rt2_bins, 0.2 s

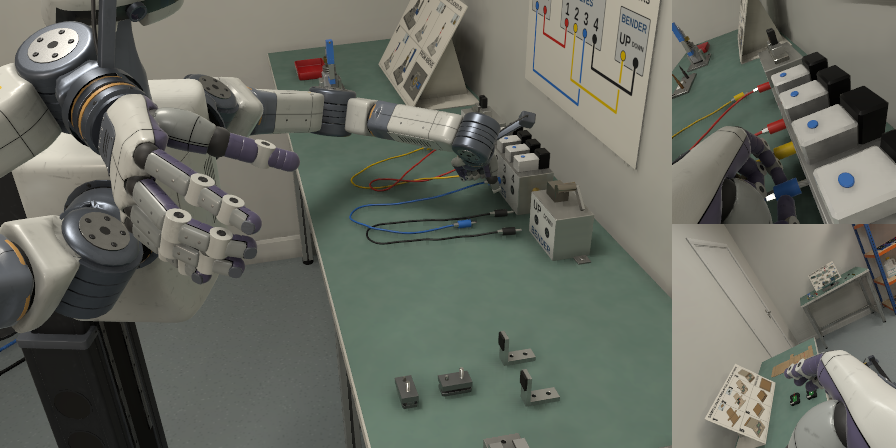R 343 -429 503, 94 -6 -35, -4 -100 7, 96, tips 15 -12 123, 21 106 124, 4 106 125, -13 107 122, -28 104 102. L 562 483 30, 31 18 -93, 32 -94 -8, 2, tips 18 -34 106, 19 -58 108, 7 -45 62, -10 -43 56, -22 -41 51. Base. Camera 467 -868 734, -15 85 -50, 99 13 -7

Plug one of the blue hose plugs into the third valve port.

0 128 128 128 128 128 128 0 128 128 128 128 128 128 128 128 128 128 128 128 128 128 128 131 129 128 128 128 128 255 128 126 126 128 130 127 128 128 128 128 128 128 128 128 128 128 128 128
